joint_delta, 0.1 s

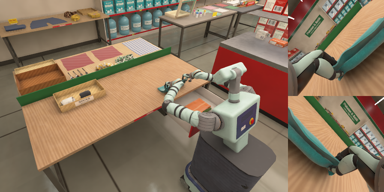R joints 69 53 -40 94 54 -79 73, 708 -213 814, 25 0 -97, 97 -1 25, 5, tips 16 27 105, 20 43 106, 4 44 106. L joints 90 30 -62 79 53 -87 95, 709 8 814, 25 0 -97, -97 1 -25, 5, tips 14 -25 105, 19 -42 105, 4 -43 105. Torso joints 111. Base. Camera -219 959 1814, 62 -45 -64, -59 -81 0

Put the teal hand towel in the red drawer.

R503500501498503499498496t500524491i496485493m500491495 L502500501499502499498496t501474490i497514493m500507496
